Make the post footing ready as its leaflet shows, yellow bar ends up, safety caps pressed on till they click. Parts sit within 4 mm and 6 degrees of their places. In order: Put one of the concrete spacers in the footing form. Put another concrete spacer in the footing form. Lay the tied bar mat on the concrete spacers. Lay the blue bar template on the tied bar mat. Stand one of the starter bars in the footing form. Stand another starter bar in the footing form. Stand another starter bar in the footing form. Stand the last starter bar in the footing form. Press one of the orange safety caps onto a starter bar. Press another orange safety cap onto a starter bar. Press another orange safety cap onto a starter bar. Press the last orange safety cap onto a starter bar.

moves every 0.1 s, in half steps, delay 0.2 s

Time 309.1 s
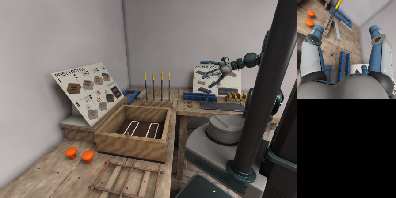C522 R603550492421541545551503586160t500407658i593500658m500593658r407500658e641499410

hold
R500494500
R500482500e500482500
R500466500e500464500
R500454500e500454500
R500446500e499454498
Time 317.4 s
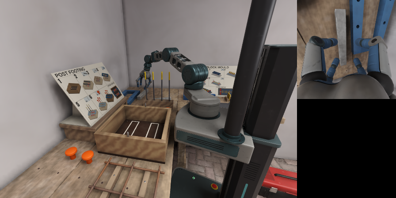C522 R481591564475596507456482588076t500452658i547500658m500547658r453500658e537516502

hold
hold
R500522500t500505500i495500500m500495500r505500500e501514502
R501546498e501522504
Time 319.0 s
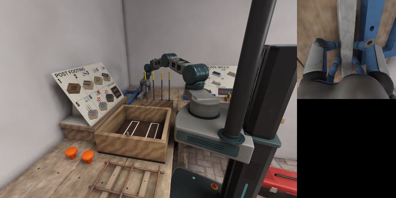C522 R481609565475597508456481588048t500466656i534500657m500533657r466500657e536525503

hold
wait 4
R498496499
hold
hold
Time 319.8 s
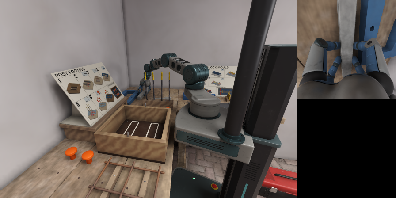C522 R481609565476597508456482588048t500466656i533500657m500533657r466500657e536525503

hold
hold
R501474498
R500450494
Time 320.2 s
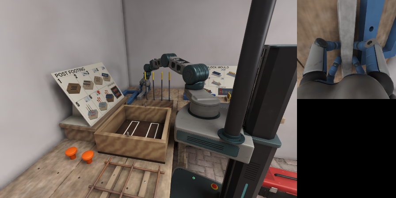C522 R481609564475597508455482588048t500466656i533500657m500533657r466500657e536525503

R488426476
R478418452
R470416431
R471422421500498500500e506434452
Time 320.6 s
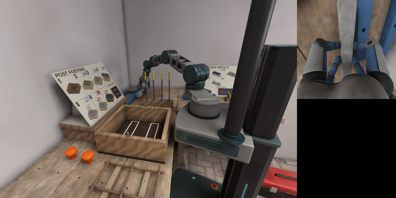C522 R478596560475597508456481588048t500466656i533500657m500533657r466500657e536515499

R470428416
R473434413
R473438407
R474442403498498499500
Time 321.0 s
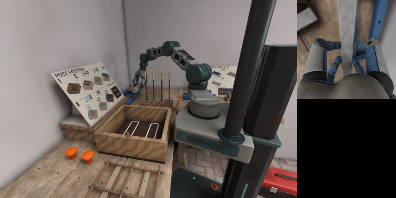C522 R472580540475596508455481587048t500466656i533500657m500533657r466500657e537501488

R476446404
R478450402500498500500
R479454398500498500500
R482458395e515470446
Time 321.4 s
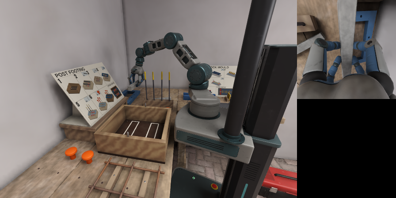C522 R467571522475596508454481587048t500466656i533500657m500533657r466500657e539491475

R483464393498498499500
R487468392498496499500
R488472390
R490478389
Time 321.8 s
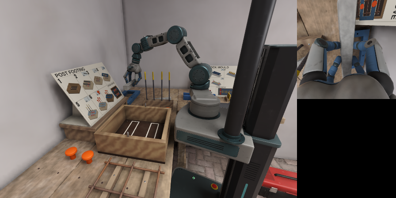C522 R463564500475597507453481586048t500466656i533500657m500533657r466500657e542484464

R492482390500498500500
R495486388
R497490387
R499496387500498500500
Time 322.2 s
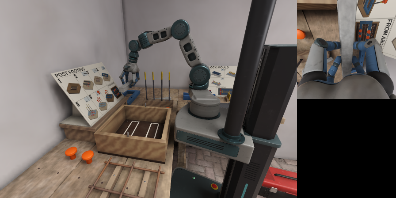C522 R462561477475596507452481586048t500466656i533500657m500533657r466500657e545480454

R503500388
R505504389499496498500
R507508390
R509514390e498504470
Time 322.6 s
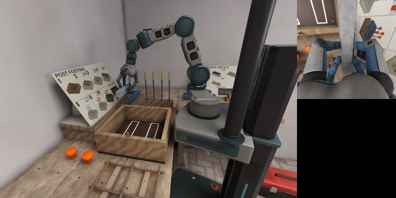C522 R462562451475597506450482585048t500466656i533500657m500533657r466500657e547477447

R511520391500498500500
R514522392
R516528394
R519532399
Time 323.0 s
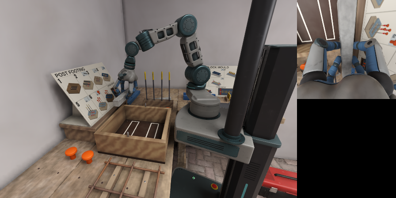C522 R464566431475597506450481584048t500466656i533500657m500533657r466500657e546478440

R519532412500498500500
R517530426
R514526444
R512522460498498499500
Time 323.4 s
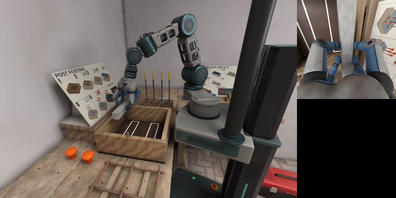C522 R467573412475597507449481584048t500466656i533500657m500533657r466500657e542479434

R506510479
hold
R502496501
R502496501
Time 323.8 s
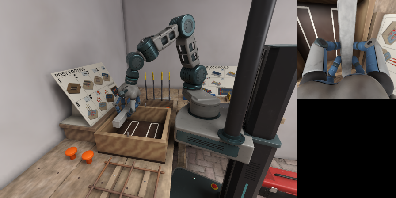C522 R469577406475597506448482584048t500466656i533500657m500533657r466500657e540479432

hold
hold
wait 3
R503518497501500502500
R505542495t500521491i465500481m499466482
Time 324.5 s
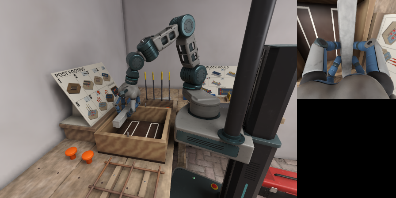C522 R469577406475597506448482584048t500466656i533500657m500533657r466500657e541479432

R505562495
R504572499
R502574501
R502568501
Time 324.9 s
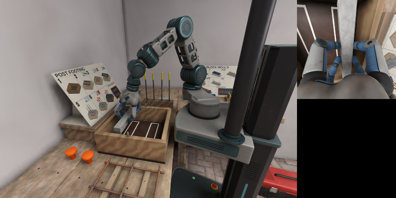C522 R469591406474596506449481584048t500466656i533500657m500533657r466500657e536482428

R502556501500500500500e476528483
R502546501
R502532501
R501520498
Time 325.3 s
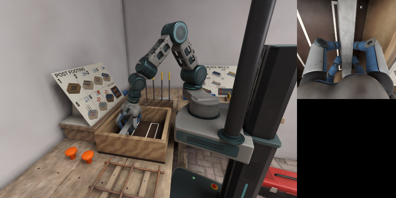C522 R469603406474596506449481584048t500466656i533500657m500533657r466500657e530488424

R502508499
R502500501
hold
hold
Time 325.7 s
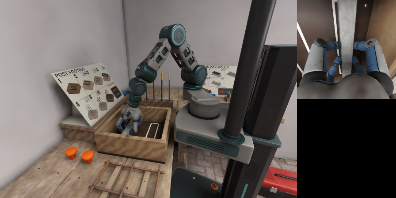C522 R469606406474596506449481584048t500466656i533500657m500533657r466500657e528489423

R502502501t500511497i481500493m500482493r519500493
Rt500499500i499500500m500499500r499500500
Rt500498500i502500500m500502500r498500500
Rt500496500i504500500m500504500r496500500
Rt500493500i508500500m500508500r493500500
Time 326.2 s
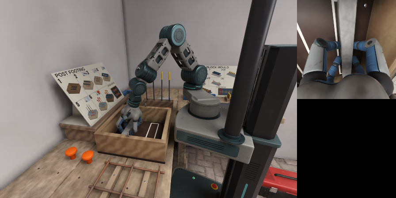C522 R469606406474596506449481584051t500465657i535500657m500535657r464500657e528489424

Rt500491501i508500500m500508500r492500500
Rt500494501i508500500m500508500
Rt500498501i503500500m500503500r497500500
R500500500t500499500
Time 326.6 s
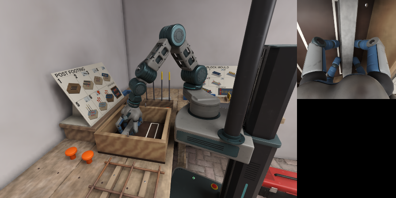C522 R469606406474596506449481584068t500457657i544500657m500544657r457500657e528489423

Rt500499500i499500500m500499500
hold
Ri499500500
Rt500498501
R500496500t500494501i503500500m500503500r496500500
R500476500t500493500
R500452500t500496500m500503500
R499430502t500500499
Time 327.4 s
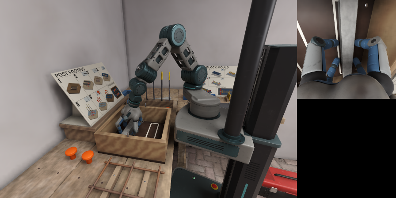C522 R469604406474596506449481584075t500452658i546500657m500546657r453500657e529488424

R500418508t500501500i501500500
R502406521501500502500t500501500
R504398537501502504500
R508398550498506506500
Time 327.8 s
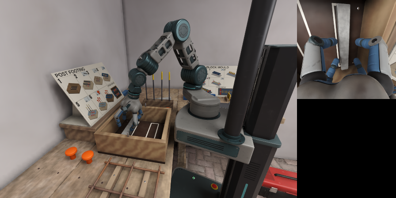C522 R469590407474596506449481584077t500451657i547500657m500547657r452500657e538481430

R510402561498512508500
R511408570496518507500
R512414574494522507500
R512418581494524507500
